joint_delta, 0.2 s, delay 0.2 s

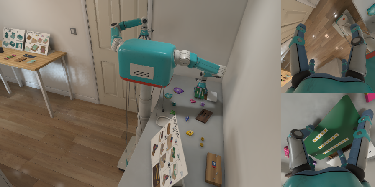R joints 26 69 -58 91 -111 59 -61, 361 -465 28, 0 0 -100, 0 -100 0, 86, tips 0 -52 123, 91 0 113, 0 48 123, -87 0 116. L joints 88 53 -58 104 -78 104 -18, 424 176 438, 0 0 -100, 0 -100 0, 126, tips 0 73 123, 73 0 123, 0 -73 123, -73 0 123. Torso joints 646. Base. Camera -1279 -406 1058, 77 27 -57, 35 -94 2

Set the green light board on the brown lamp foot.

R514570528580549539511485t500504500i500500500m500494500r497500497 L500500500499500500500500 B500500500
